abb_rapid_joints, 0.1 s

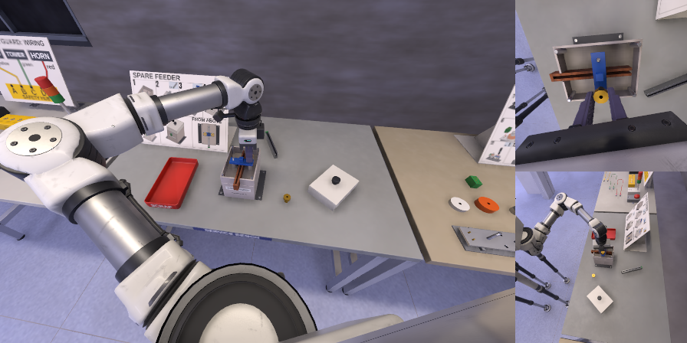R joints -46 108 87 111 72 86 -142, 688 -88 151, 1 0 -100, 98 -21 1, 25. Torso joints 594. Base. Camera 246 -17 583, 64 -14 -75, -22 -98 0
MoveAbsJ [-46.3,108.1,87.2,110.8,72.2,85.9,-142.1], vmax, fine, tool0;
g_MoveTo 25.0;
Set_torso [593.8];
Set_base [0.0,0.0,0.0];

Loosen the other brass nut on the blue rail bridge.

MoveAbsJ [-46.3,108.7,87.6,110.7,71.9,85.5,-153.3], vmax, fine, tool0;
g_MoveTo 40.5;
Set_base [0.0,0.1,0.0];
